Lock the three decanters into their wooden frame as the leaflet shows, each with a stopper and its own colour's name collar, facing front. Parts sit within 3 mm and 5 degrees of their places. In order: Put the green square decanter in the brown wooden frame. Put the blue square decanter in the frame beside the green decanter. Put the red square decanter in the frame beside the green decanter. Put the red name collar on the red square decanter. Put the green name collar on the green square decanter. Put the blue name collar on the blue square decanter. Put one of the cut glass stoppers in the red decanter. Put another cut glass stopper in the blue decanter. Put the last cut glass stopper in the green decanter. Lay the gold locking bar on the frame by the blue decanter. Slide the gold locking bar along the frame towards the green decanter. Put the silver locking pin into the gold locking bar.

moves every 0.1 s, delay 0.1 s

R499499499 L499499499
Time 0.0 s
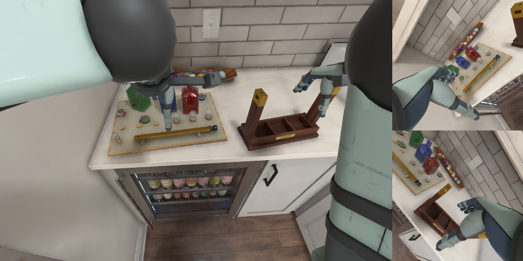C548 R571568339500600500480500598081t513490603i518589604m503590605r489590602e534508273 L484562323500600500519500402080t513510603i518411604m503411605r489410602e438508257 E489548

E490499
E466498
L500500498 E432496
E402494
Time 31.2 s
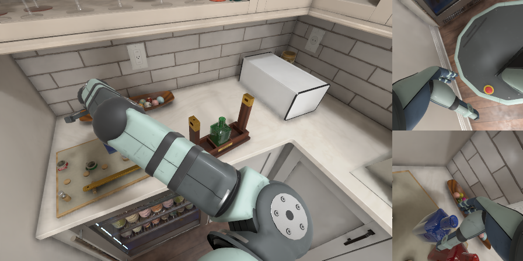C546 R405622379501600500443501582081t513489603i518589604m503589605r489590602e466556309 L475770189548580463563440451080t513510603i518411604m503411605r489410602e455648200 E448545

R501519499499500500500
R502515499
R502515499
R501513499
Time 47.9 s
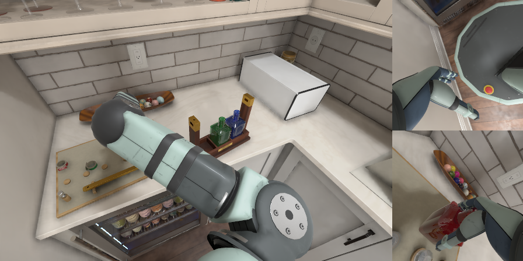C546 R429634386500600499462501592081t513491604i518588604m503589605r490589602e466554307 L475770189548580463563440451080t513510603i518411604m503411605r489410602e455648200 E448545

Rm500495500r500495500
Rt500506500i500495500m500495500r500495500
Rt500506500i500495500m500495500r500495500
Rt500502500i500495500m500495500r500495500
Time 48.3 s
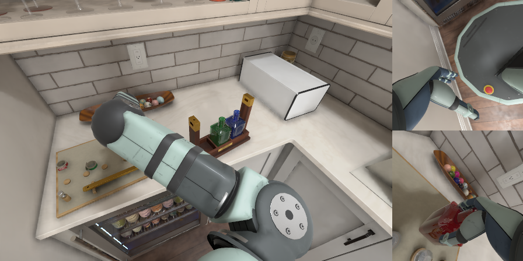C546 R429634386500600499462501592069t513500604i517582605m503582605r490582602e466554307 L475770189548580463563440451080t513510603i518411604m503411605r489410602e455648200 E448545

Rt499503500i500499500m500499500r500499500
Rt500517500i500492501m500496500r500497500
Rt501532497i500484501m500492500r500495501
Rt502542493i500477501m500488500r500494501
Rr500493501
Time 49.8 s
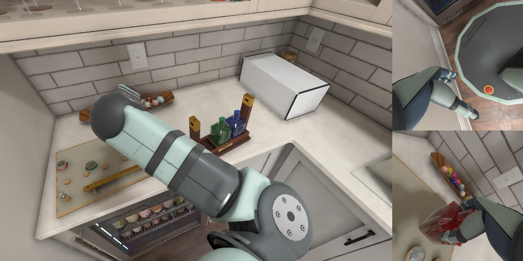C546 R433625388500600500461501592066t514503605i517581605m503581605r489581603e469547306 L476770189548580463563440451080t513510603i518411604m503411605r489410602e456648199 E448545

R545476509501498500500
R551480505501497500500
R555486499500496500500
R555491494500496500500
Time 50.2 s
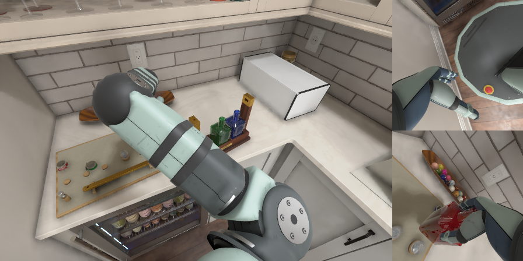C546 R452617391500600500458500591066t514503605i517581605m503581605r490581602e474538308 L476770189548580463563440451080t513510603i518411604m503411605r489410602e455648199 E448545

R555495494500496499500
R555498496500495499500
R554501500500494499500
R551503504500494500500
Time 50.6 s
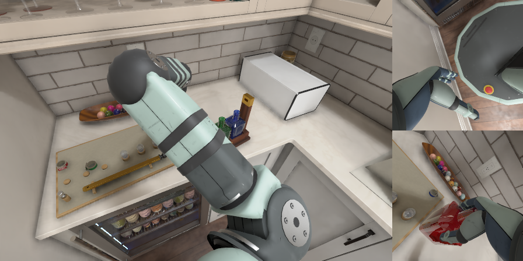C546 R476616390500600500451500587066t514503605i517581605m503581605r490581602e483532314 L475770189548580463563440451080t513510603i518411604m503411605r489410602e455648200 E448545

R544504505500494500500e522502524
R535503504500495499500e518504520
R522501501500497499500t499540491i500475499r500494500
R512499499
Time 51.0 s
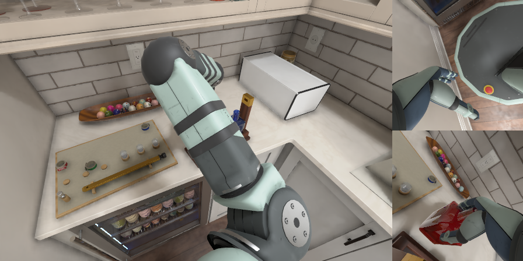C546 R493618392500600500444500583066t513503604i517581605m503581605r490581602e491533322 L475770189548580463563440451080t513510603i518411604m503411605r489410602e455648199 E448545

R505498498501499500500
hold
hold
Rt502540492i500477500m500487499r500493501
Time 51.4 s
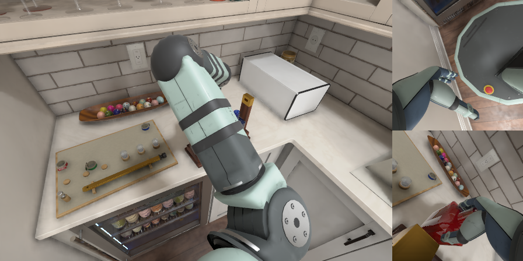C546 R495619392500600501443499582066t511502604i517580605m503581605r490581602e492533323 L475770189548580463563440451080t513510603i518411604m503411605r489410602e455648199 E448545

hold
hold
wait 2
R500497497
Rt503540492
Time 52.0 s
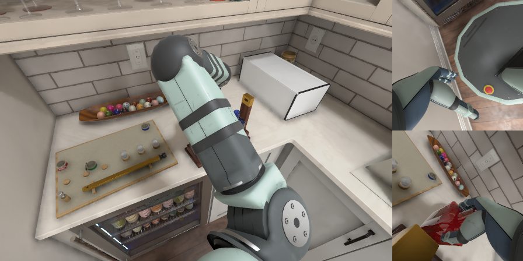C546 R495619392500600501443499582066t512502604i518580605m503581605r490581602e492533323 L475770189548580463563440451080t513510603i518411604m503411605r489410602e455648199 E448545

hold
hold
R501499494499501500500
R502501488498502500500
R508502478
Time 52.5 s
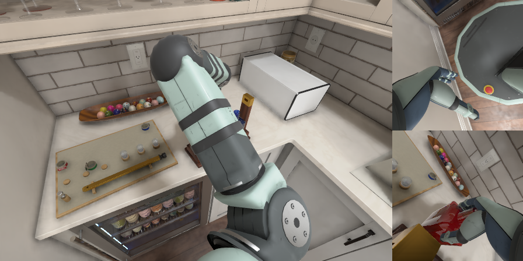C546 R495619391500600500444500583066t513502604i518580605m503581605r490581602e491533322 L475770189548580463563440451080t513510603i518411604m503411605r489410602e455648199 E448545

R515501470499501499500
R520500465
R521498465
R518500468i500475500r501494500
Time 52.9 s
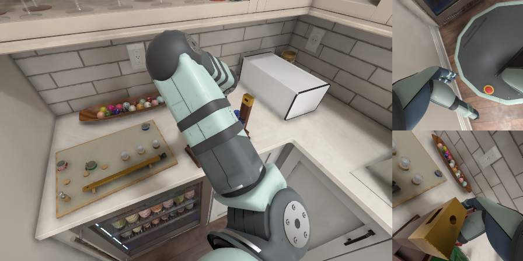C546 R501621379501600498445502584066t512503604i517581605m503581605r489582602e492529319 L475770189548580463563440451080t513510603i518411604m503411605r489410602e455648199 E448545

R512500477
R506505487
R502509494
R501510496
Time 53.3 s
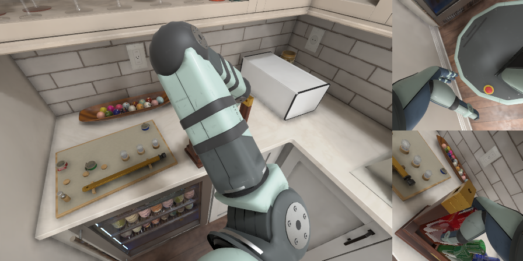C546 R506623372500600499445501584066t512503604i517581605m503582605r490582602e493528320 L475770189548580463563440451080t513510603i518411604m503411605r489410602e455648200 E448545

R500508497
R500504498
Rt504540492r500493501
hold
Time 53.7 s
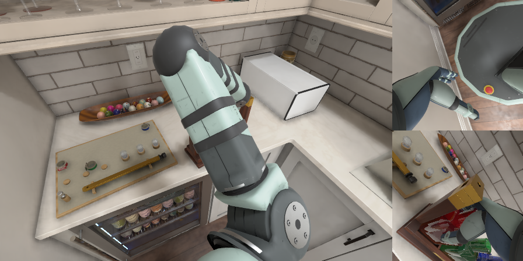C546 R506625372500600499445501584066t512503604i517581605m503581605r490582602e494529322 L475770190548580463563440451080t513510603i518411604m503411605r489410602e455648200 E448545

hold
R499497498
R498493498
R497489501
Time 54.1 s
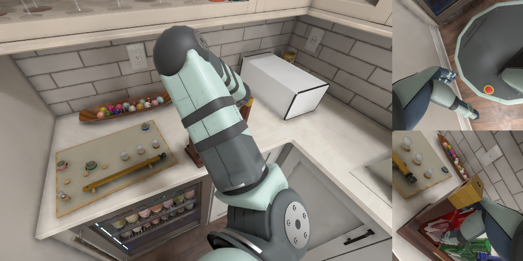C546 R506625372500600499445501584066t512503604i517581605m503581605r490581602e494529321 L475770189548580463563440451080t513510603i518411604m503411605r489410602e455648200 E448545

R495485505
R490487512e493502497
R484491521
R480494528
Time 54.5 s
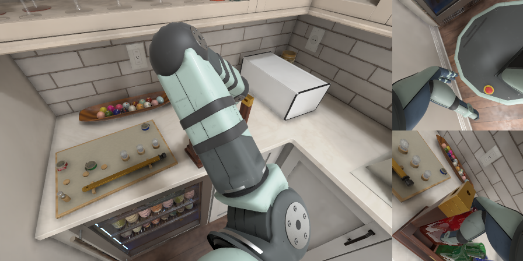C546 R503621376501600498445502584066t512503604i518581605m503581605r490581602e491529320 L475770189548580463563440451080t513510603i518411604m503411605r489410602e455648200 E448545

R478494531
R480494529
R484494523
R490494515
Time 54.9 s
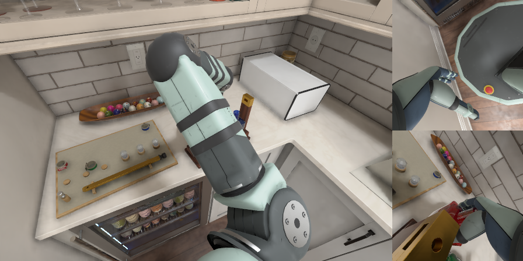C546 R495620389501600498445503584066t514503604i518581605m503581605r490581602e491533321 L475770189548580463563440451080t513510603i518411604m503411605r489410602e455648199 E448545

R494495508
R498496503
hold
hold
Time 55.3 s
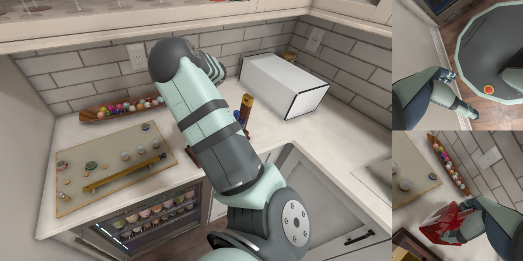C546 R492619393501600498445503584066t514503604i518581605m503581605r490581602e491533322 L475770189548580463563440451080t513510603i518411604m503411605r489410602e455648199 E448545

hold
hold
R503498495501500500500
R506498491502499500500
R511499484502498499500
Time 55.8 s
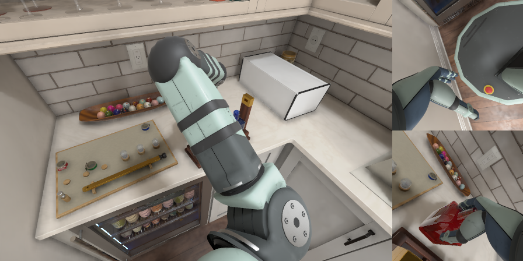C546 R493619392501600499445502584066t514503604i518581605m503581605r490581602e491533322 L475770189548580463563440451080t513510603i518411604m503411605r489410602e455648199 E448545

R516500477502497498500
R520500470
R521499467e501493494
R520498468
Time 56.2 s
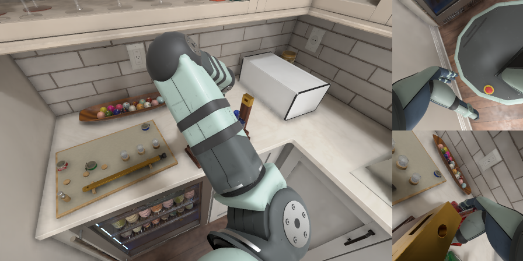C546 R500620382502600501443500582066t514503604i518581605m503581605r490581602e491530319 L475770189548580463563440451080t513510603i518411604m503411605r489410602e455648199 E448545

R517499473500500499500
R512501480t500540492r501494500
R508503486
R504506492
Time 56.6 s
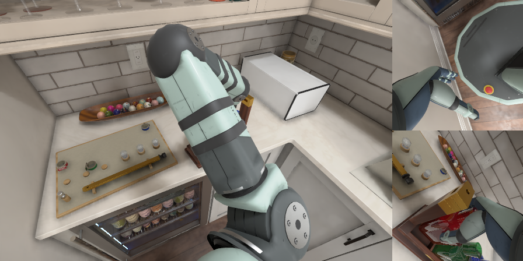C546 R506621373503600501443500582066t514503604i518581605m503581605r490581602e493528319 L475770189548580463563440451080t513510603i518411604m503411605r489410602e455648200 E448545

R502508496
R501508498
R501506498
R500502498
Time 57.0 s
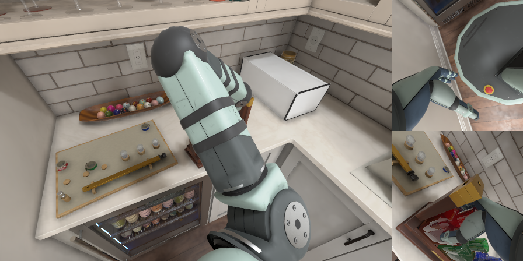C546 R507625372503600501443501582066t514503604i518581605m503581605r490581602e493530321 L475770189548580463563440451080t513510603i518411604m503411605r489410602e455648199 E448545

hold
hold
hold
R501501497
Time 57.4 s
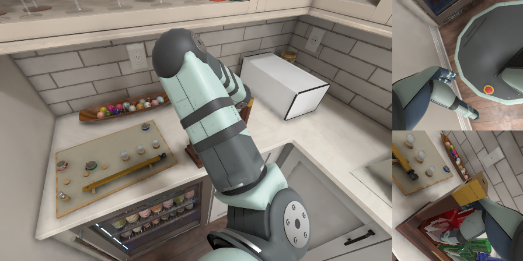C546 R507626372503600501443500582066t513503604i518581605m503581605r490581602e493530322 L475770189548580463563440451080t513510603i518411604m503411605r489410602e455648199 E448545

R501505497
R501509498
R501510498
R501508498
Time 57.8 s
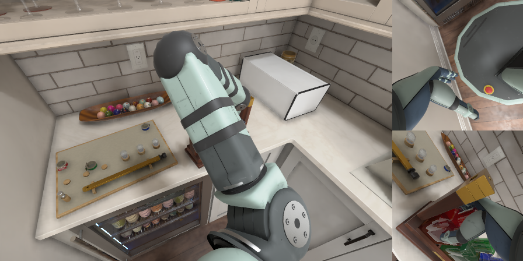C546 R507630372503600502443500582066t513503604i518581605m503581605r490581602e494533324 L475770189548580463563440451080t513510603i518411604m503411605r489410602e455648199 E448545

R501505497
hold
hold
hold
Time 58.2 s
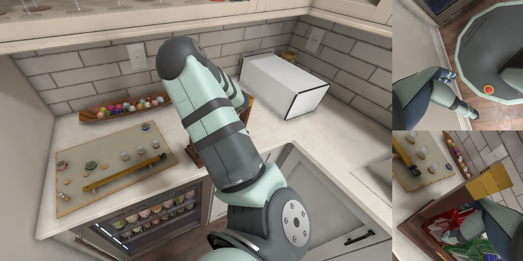C546 R507632372503600502443500582066t513503604i518581605m503581605r490581602e494534325 L475770189548580463563440451080t513510603i518411604m503411605r489410602e455648199 E448545

R501499497t499521499i499487501m500493500r500497500
Rt500499500i500499500m500499500r500500501
Ri500501500m500501500r500501500
hold
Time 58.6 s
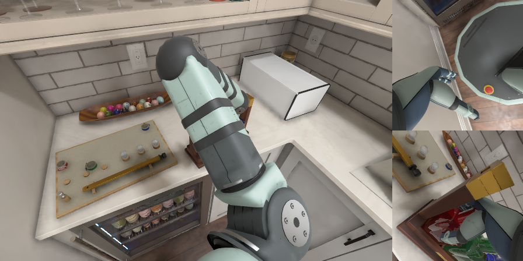C546 R507632372503600502443500582069t513501604i517582605m503582605r490582602e494534325 L475770189548580463563440451080t513510603i518411604m503411605r489410602e455648199 E448545

Rt501500500i501500500m500501500r500501500
Rt500499500i500500501
Rt500496499i500503500m500504500r501504500
Rt500493499i500504499m501507500r500504500
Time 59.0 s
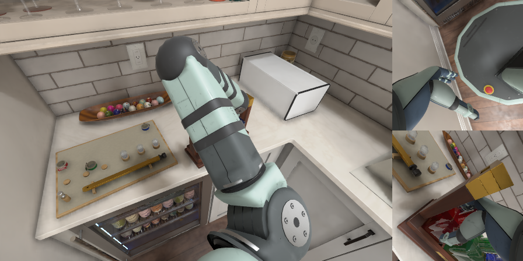C546 R507632372503600501443500582072t513500604i517585605m503585605r490585602e494534325 L475770189548580463563440451080t513510603i518411604m503411605r489410602e455648199 E448545

Rt500492499i501505498m501506500r500505500
Rt500495500m501502500
Rt499499501i500501500
Rm500499500
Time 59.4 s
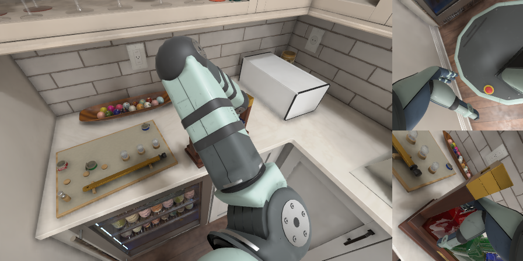C546 R507632372503600501443501582081t513492604i518591603m504591605r490590602e494534325 L475770189548580463563440451080t513510603i518411604m503411605r489410602e455648200 E448545

Rm500499500r500499500
Rm500498500r500498500
Ri500498501m500497500r500497500
Rr500497500
Ri500497501m500497500r500497500
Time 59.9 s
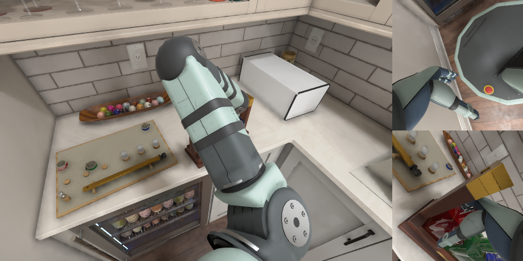C546 R507632372503600501443501582081t512493604i518589604m504588605r490588602e494534325 L475770189548580463563440451080t513510603i518411604m503411605r489410602e455648200 E448545

Ri500497501
hold
R501500499i500498501
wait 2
R501493498t500498499i500499500m500502500r500502500
R500486499t500496499i500501500m500504500r500504500
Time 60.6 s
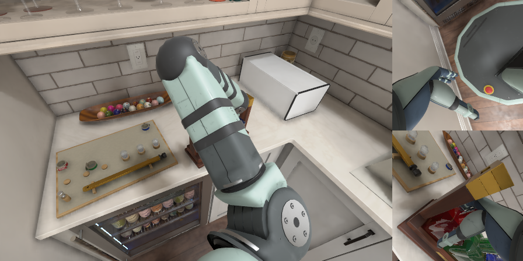C546 R507632372503600501443501582081t512493604i518587605m504586605r490586602e494533325 L475770189548580463563440451080t513510603i518411604m503411605r489410602e455648200 E448545

R499474499
R498464501500498500500i500503499e499482481
R495464507500495501500i500503499e502485486
R492469516500492501500
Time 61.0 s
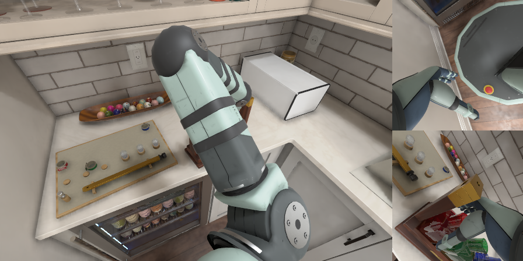C546 R507620373503600501441501581081t512489603i518587605m504589605r490590602e494527319 L475770189548580463563440451080t513510603i518411604m503411605r489410602e455648200 E448545

R490472525500489501500
R487473529499488502500
R483480527499490502500
R478490522500493501500
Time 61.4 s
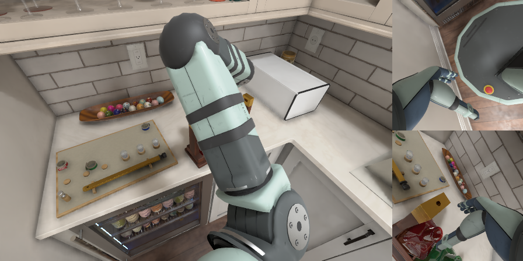C546 R502608383501600500429500570081t512489603i518589604m504590605r490590602e500525321 L475770189548580463563440451080t513510603i518411604m503411605r489410602e455648200 E448545

R471503516500498501500
R466514511500502501500
R461524506501506501500
R459531502501510500500
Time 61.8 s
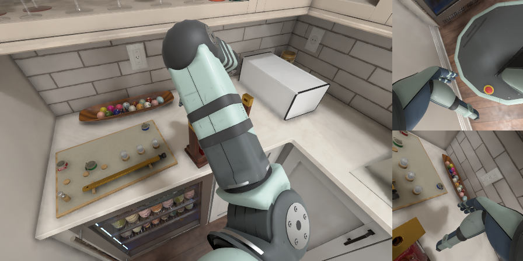C546 R489612390500600500428500569081t512489603i518589604m504590605r490590602e494530322 L475770189548580463563440451080t513510603i518411604m503411605r489410602e455648200 E448545

R457533499501512500500
R456532495501513500500
R455528488501514501500e462522478
R455523481500515501500
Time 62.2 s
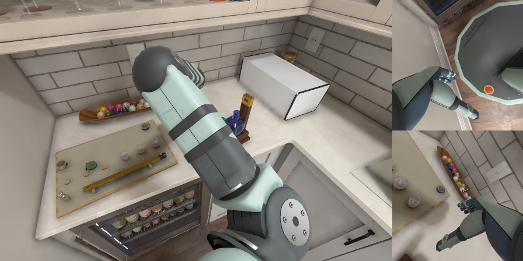C546 R470626390500600500442500581081t512489603i518589604m504590605r490590602e479539316 L475770189548580463563440451080t513510603i518411604m503411605r489410602e455648199 E448545

R460516475500516500500
R467509472501515500500e480501468
R475504473501512500500e491494476
R483500478500510500500e497492483
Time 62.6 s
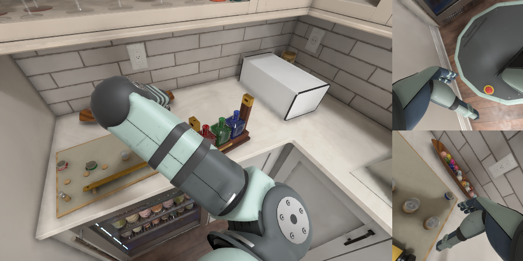C546 R454633380500600500461500592081t512489603i518589604m504590605r490590602e470541303 L476770189548580463563440451080t513510603i518411604m503411605r489410602e456648200 E448545

R490499485500507500500e499494489
R494498491500504500500e500496495
R497499496
hold
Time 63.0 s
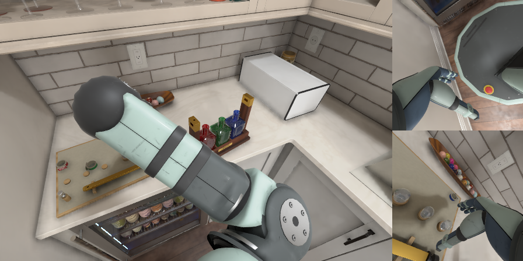C546 R449633374500600500470500595081t512489603i518589604m504590605r490590602e470538300 L475770189548580463563440451080t513510603i518411604m503411605r489410602e455648200 E448545

hold
hold
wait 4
B501499504
B502497516
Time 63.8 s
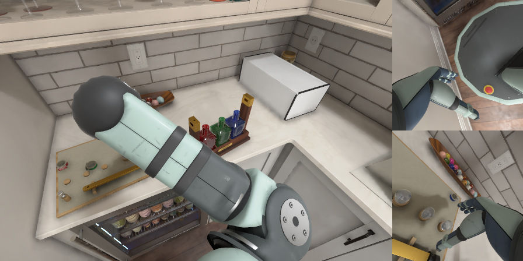C546 R449633374500600500470500595081t512489603i518589604m504590605r490590602e470538300 L475770190548580463563440451080t513510603i518411604m503411605r489410602e455648200 E448545

R501500500 B505495532
B508492547
B510490559
B511489566
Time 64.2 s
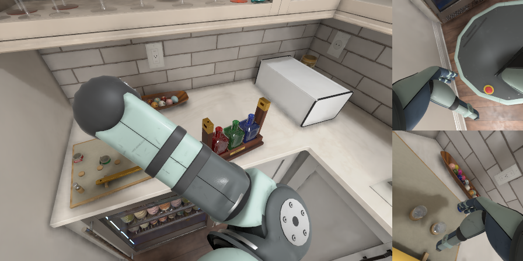C546 R449633375500600500470500595081t512489603i518589604m504590605r490590602e469539300 L475770190548580463563440451080t513510603i518411604m503411605r489410602e455648200 E448545

B511489568
B510489566
B509490559
B508492548
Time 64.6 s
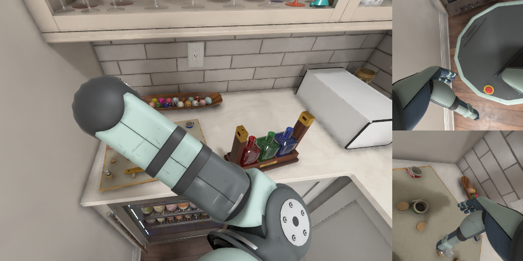C546 R449633374500600500470500595081t512489603i518589604m504590605r490590602e470539300 L475770189548580463563440451080t513510603i518411604m503411605r489410602e455648200 E448545

B506495533
B503497516
hold
hold
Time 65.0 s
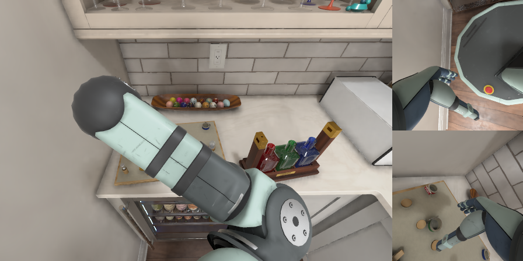C546 R449633374501600500470500595081t512489603i518589604m504590605r490590602e470538299 L476770189548580463563440451080t513510603i518411604m503411605r489410602e456648200 E448545

hold
hold
hold
hold
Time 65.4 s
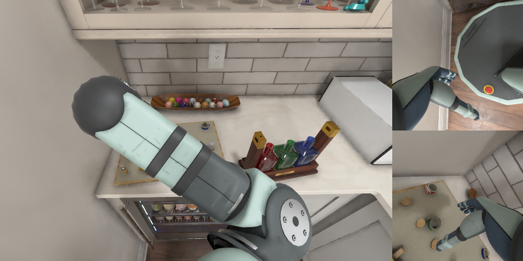C546 R449633375500600500470500595081t512489603i518589604m504590605r490590602e470539300 L475770189548580463563440451080t513510603i518411604m503411605r489410602e455648200 E448545

hold
hold
R501504499
R500510499e501504508
R499512499499500501500e503504511
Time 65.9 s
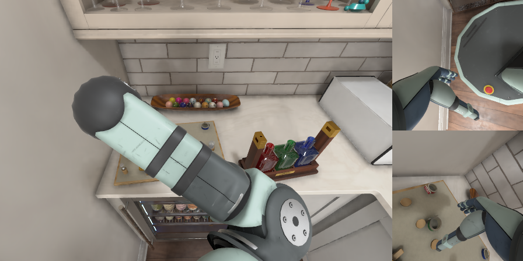C546 R449634375500600500470500595081t512489603i518589604m504590605r490590602e470539301 L475770190548580463563440451080t513510603i518411604m503411605r489410602e455648200 E448545

R499510500e503503510
R500505500
hold
hold
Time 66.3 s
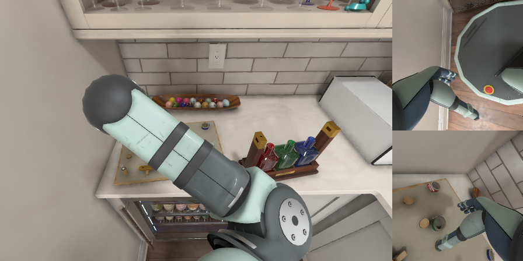C546 R448638375500600499470501595081t512489603i518589604m504590605r490590602e471540303 L475770189548580463563440451080t513510603i518411604m503411605r489410602e455648200 E448545

hold
hold
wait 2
Ri501500500r499493501
Rm501500500r499472498
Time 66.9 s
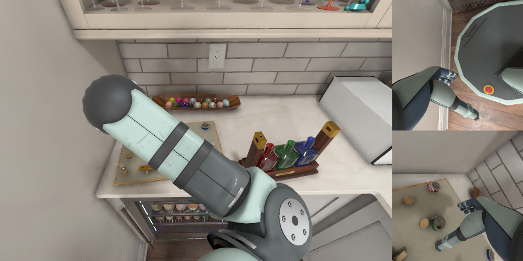C546 R448638375500600499470501595081t512489603i518589604m504590605r490589602e471540304 L475770189548580463563440451080t513510603i518411604m503411605r489410602e455648200 E448545

Ri502500500r501450478
Rm501500500r502455458
Rm501500500r502476461
Rr501494478
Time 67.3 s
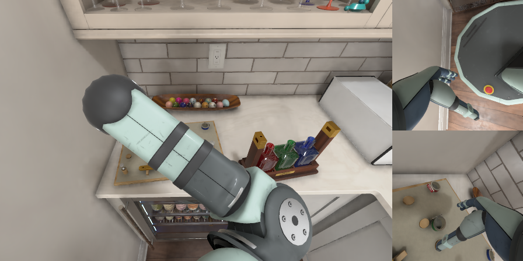C546 R448638375500600499470501595081t512489603i519588605m505590605r491535571e470540304 L475770189548580463563440451080t513510603i518411604m503411605r489410602e455648200 E448545

hold
Rr500500496
R501501499t500503501i500497500m500496500r500501497
R500504499500502500500t500507501i500493500m500492500e501502504
